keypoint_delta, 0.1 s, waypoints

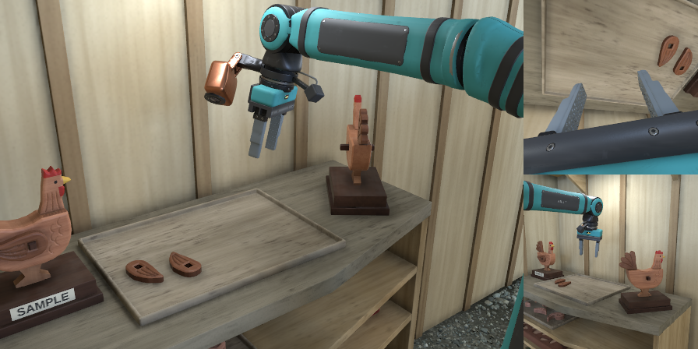R -1 363 1013, -21 98 -3, -42 -12 -90, 65. Camera 565, 0 38 92, 100 1 0

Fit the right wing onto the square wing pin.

R435539451513501496507503499
